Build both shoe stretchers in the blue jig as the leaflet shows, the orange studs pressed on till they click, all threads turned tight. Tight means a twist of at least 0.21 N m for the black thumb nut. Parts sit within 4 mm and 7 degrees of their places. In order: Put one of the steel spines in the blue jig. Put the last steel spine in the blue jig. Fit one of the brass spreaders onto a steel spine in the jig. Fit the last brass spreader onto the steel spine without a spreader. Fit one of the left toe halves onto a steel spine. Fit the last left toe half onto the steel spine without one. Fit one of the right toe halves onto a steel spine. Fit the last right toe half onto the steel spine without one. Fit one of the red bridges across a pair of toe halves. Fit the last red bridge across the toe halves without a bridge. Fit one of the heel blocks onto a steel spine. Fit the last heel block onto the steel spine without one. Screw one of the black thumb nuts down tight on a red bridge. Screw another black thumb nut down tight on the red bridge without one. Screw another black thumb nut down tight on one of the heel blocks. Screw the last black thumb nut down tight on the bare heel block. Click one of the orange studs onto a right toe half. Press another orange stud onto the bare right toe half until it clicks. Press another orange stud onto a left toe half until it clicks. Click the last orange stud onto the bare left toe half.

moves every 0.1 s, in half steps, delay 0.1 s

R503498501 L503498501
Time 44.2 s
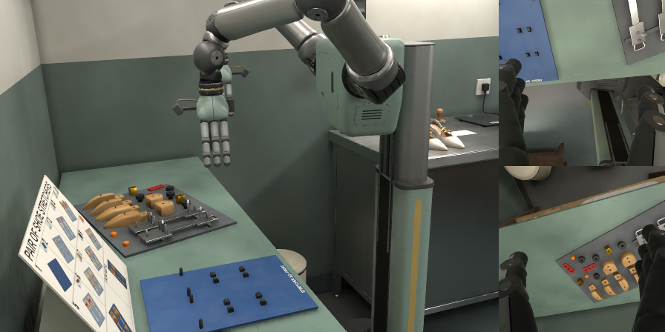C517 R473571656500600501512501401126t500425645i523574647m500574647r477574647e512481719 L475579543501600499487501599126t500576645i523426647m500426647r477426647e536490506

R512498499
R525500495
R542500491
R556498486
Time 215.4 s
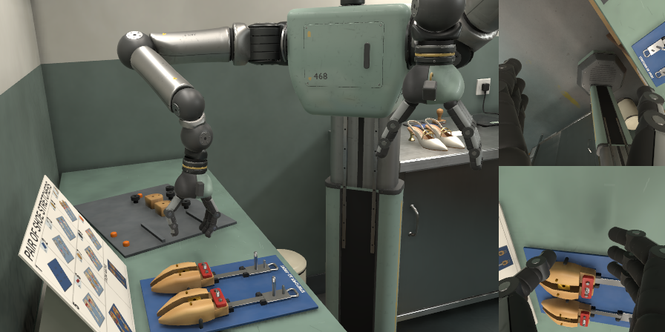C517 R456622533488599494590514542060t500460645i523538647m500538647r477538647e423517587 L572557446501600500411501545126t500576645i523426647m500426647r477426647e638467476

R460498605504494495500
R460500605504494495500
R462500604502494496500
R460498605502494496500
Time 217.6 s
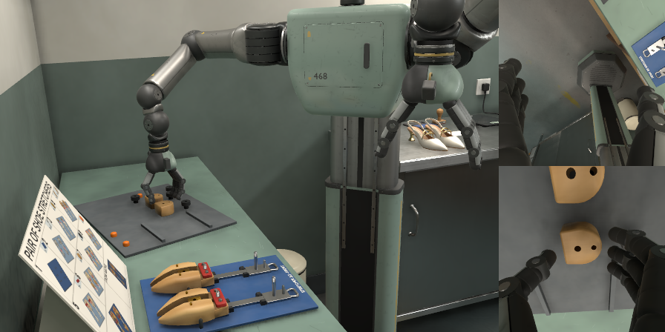C517 R427629608501600501582499557060t500460645i523538647m500538647r477538647e454518664 L572557446501600500411501545126t500576645i523426647m500426647r477426647e638468475

hold
hold
hold
R502510503
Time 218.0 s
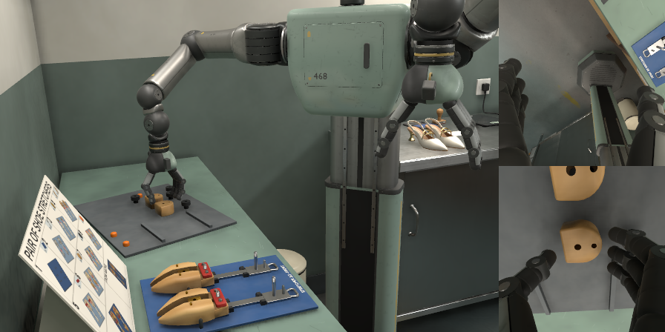C517 R427629607501600501582499557060t500460645i523538647m500538647r477538647e454518664 L572557446501600500411501545126t500576645i523426647m500426647r477426647e638468475

R503524505501498502500
R502526503
R501522502
R501512502
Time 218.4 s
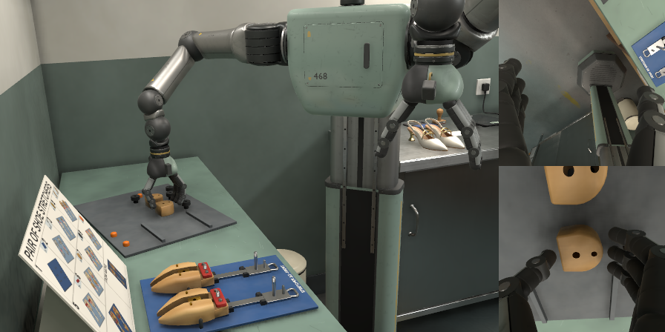C517 R427634608500600501582499557060t500460645i523538647m500538647r477538647e452519662 L572557446501600500411501545126t500576645i523426647m500426647r477426647e638468475

hold
hold
Rt500502500i500498500m500498500r500498500
Rt500505500i500495500m500495500r500495500
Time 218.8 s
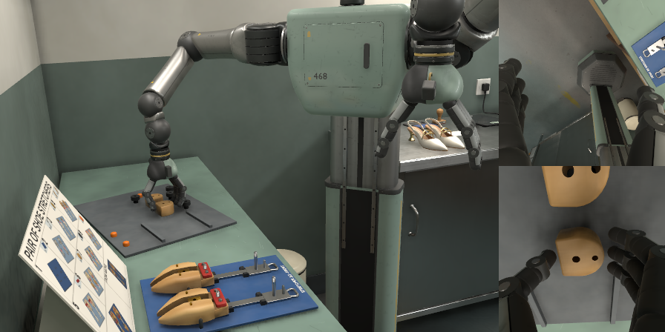C517 R427635608500600501582499557060t500460645i523538647m500538647r477538647e452519662 L572557446501600500411501545126t500576645i523426647m500426647r477426647e638468475

hold
Rt500505500i500495500m500495500r500495500
Rt500505500i500495500m500495500r500495500
Rt500505500i500495500m500495500r500495500
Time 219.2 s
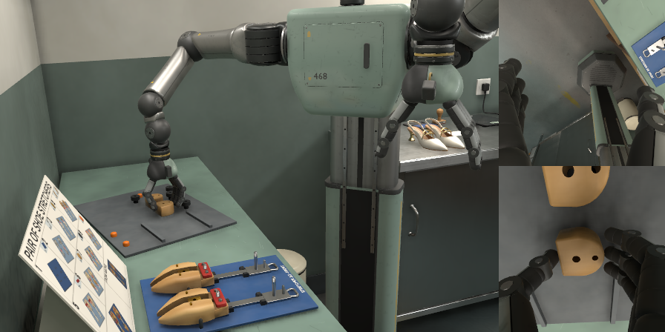C517 R427635608500600501582499557050t500465645i523533647m500533647r477533647e452519662 L572557446501600500411501545126t500576645i523426647m500426647r477426647e638468475

Rt500501500i500495500m500499500r500495500
Ri500494500r500495500
Rt500499500i500494500r500495500
Ri500494500r500495500
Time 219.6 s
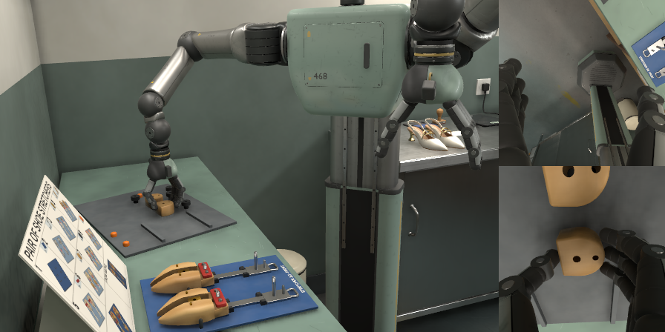C517 R427635608500600501582499557049t500465645i523526647m500533647r477527647e452519662 L572557446501600500411501545126t500576645i523426647m500426647r477426647e638468475

Ri500494500r500495500
Ri500494500r500495500
Ri500494500r500495500
Ri500500499r500495500
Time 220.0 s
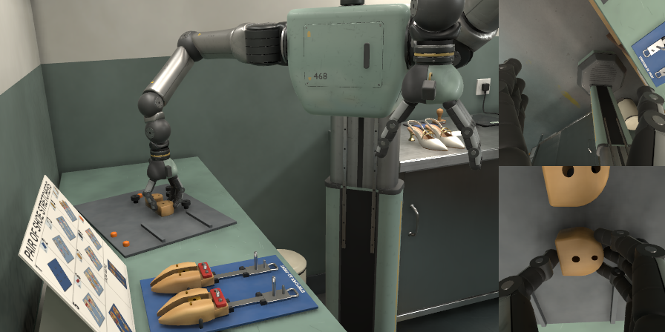C517 R427635608500600501582499557050t500464645i523521647m500532647r477523647e452519662 L572557446501600500411501545126t500576645i523426647m500426647r477426647e638468475

Rt500511498i500495498m500495499r500496499
Rt500522494i500491496m500489498r500492497
Rt500530490i500486495m500485496r500488495
Ri500486495r500487495
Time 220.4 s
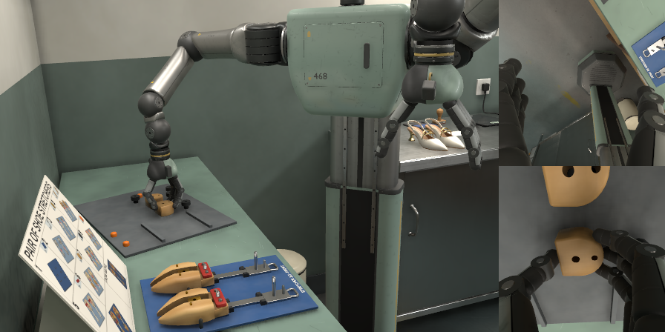C517 R427635608500600501582499557045t500467644i523521646m500531646r477521646e452519662 L572557446501600500411501545126t500576645i523426647m500426647r477426647e638468475

Rt500527491i500484495m500485496r500486495
hold
hold
R503484501
R503470498e511504509
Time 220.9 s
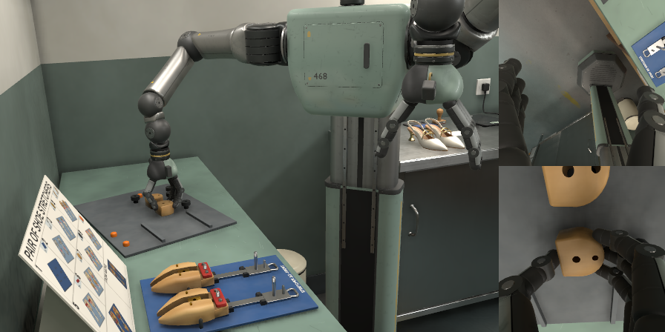C517 R427634608500600501582499557045t500467644i523521646m500530646r477521646e452519662 L572557446501600500411501545126t500576645i523426647m500426647r477426647e638468475

R509462489
R515460475500502500500
R524462454500504500500
R533468431500506500500
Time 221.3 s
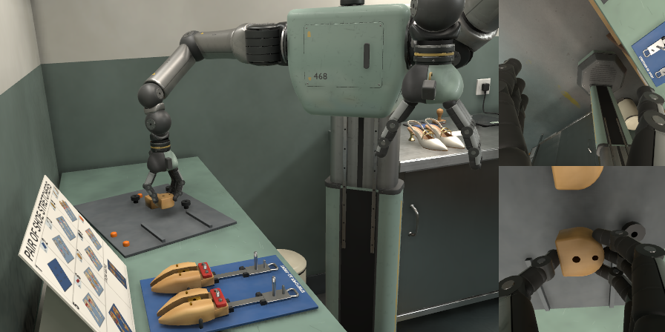C517 R430626602500600501583500556045t500467644i523521646m500530646r477521646e452519662 L572557446501600500411501545126t500576645i523426647m500426647r477426647e638468475

R542476416502508499500
R546480408501508497500
R548486407499508498500
R550488407500508500500
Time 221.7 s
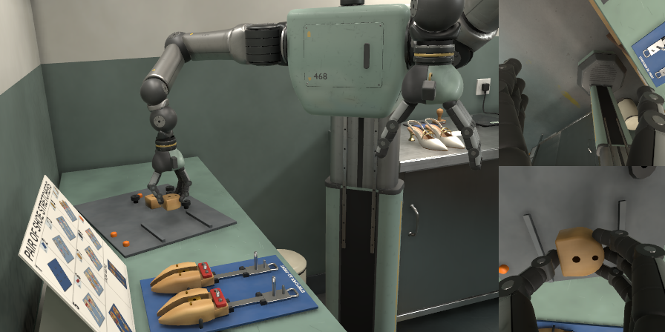C517 R439622583501600501586499551045t500467644i523521646m500530646r477521646e439519648 L572557446501600500411501545126t500576645i523426647m500426647r477426647e638468475

R554488409500508500500
R555488411499508498500
R559488413499508498500
R561488415500508500500e459496376
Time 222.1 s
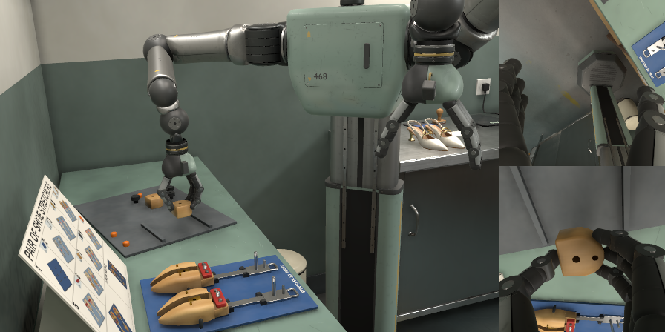C517 R451620563501600501589499546045t500467644i523521646m500530646r477521646e428520626 L572557446501600500411501545126t500576645i523426647m500426647r477426647e638468476

R562488417500508500500
R564486417500508500500
R569488421499508498500
R571488423499508498500
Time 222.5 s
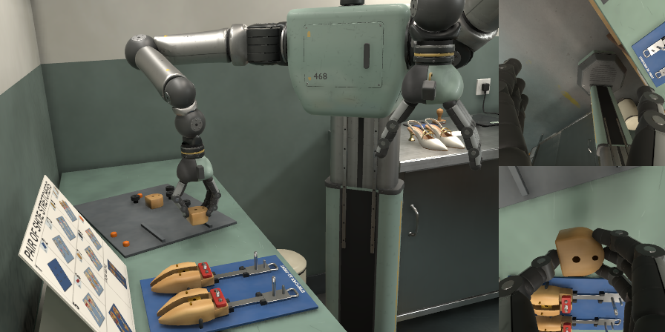C517 R464618545501600501591499541045t500467644i523521646m500530646r477521646e423519598 L572557446501600500411501545126t500576645i523426647m500426647r477426647e638467476

R575488425499508498500e513496370
R576490426500508500500e522484366
R577488428500508500500e533476371 Le496500498
R578490430499508498500e542480381
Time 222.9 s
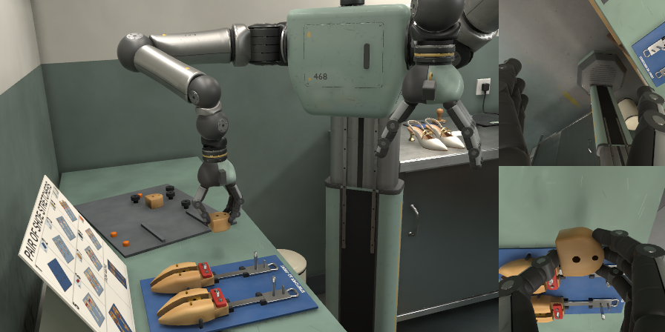C517 R480616528501600501594499535045t500467644i523521646m500530646r477521646e427516570 L572557446501600500411501545126t500576645i523426647m500426647r477426647e638467476

R577494432499508498500e547498395
R575500436499508498500e548510404
R561510448500506500500e546510422
R548518460500504500500
